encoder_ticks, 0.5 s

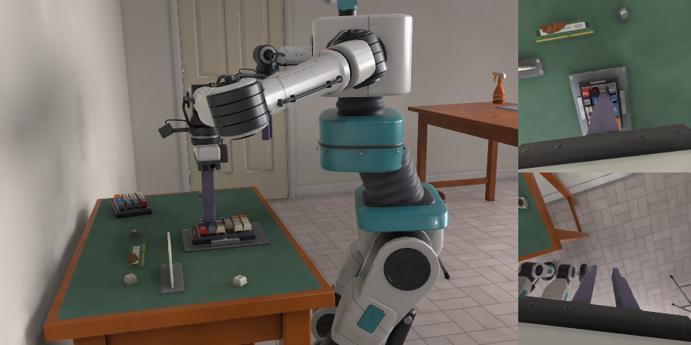R joints 101 91 -99 123 -89 92 -143, 326 -411 912, 0 0 -100, -9 -100 0, 33. L joints 71 53 -82 123 76 -89 88, 369 206 830, 1 0 -100, 33 -94 0, 0. Torso joints 335. Base. Camera 71 1297 1181, 16 -96 -22, -99 -16 -4
3197,3088,925,3448,1038,3098,416,33,2851,2655,1111,3443,2908,1032,3047,0,335,0,0,2048

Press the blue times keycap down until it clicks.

3198,3087,927,3448,1039,3100,417,33,2894,2699,1121,3438,2955,1017,3032,31,334,0,0,2048
